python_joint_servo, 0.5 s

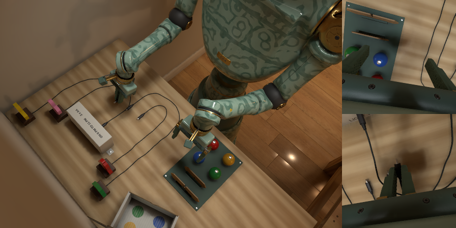R joints 10 2 -5 89 30 -98 39, 447 -229 64, 27 -1 -96, -7 -100 -1, 11. L joints 11 -4 -20 103 37 -122 61, 423 116 146, 26 0 -96, 0 -100 0, 110. Torso joints 483. Base. Camera 771 270 1126, -36 -26 -90, -71 70 8
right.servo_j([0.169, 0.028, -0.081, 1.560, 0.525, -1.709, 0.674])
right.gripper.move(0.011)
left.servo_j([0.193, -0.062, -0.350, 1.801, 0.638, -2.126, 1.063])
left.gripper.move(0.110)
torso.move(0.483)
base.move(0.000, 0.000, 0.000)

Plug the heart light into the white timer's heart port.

right.servo_j([0.470, -0.075, -0.210, 1.102, 0.399, -1.510, 0.684])
right.gripper.move(0.000)
